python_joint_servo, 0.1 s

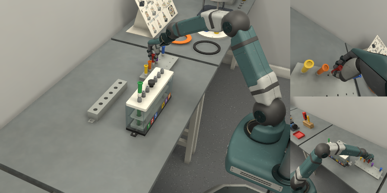R joints 24 34 88 18 0, 678 -253 77, 5 -2 -100, 91 -40 5, 6, tips 15 36 124, 24 55 125, 6 59 125. Torso joints 472. Base. Camera 24 1015 938, 38 -69 -62, -87 -49 2
arm.servo_j([0.411, 0.598, 1.532, 0.312, 0.004])
arm.gripper.move(0.006)
arm.move_thumb(0.015, 0.036, 0.124)
arm.move_index(0.024, 0.055, 0.125)
arm.move_middle(0.006, 0.059, 0.125)
torso.move(0.472)
base.move(0.000, 0.000, 0.000)

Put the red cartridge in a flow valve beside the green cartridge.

arm.servo_j([0.398, 0.519, 1.522, 0.401, 0.004])
arm.gripper.move(0.000)
arm.move_thumb(0.017, 0.055, 0.117)
arm.move_index(0.022, 0.046, 0.121)
arm.move_middle(0.005, 0.049, 0.120)
base.move(0.000, 0.000, -0.001)
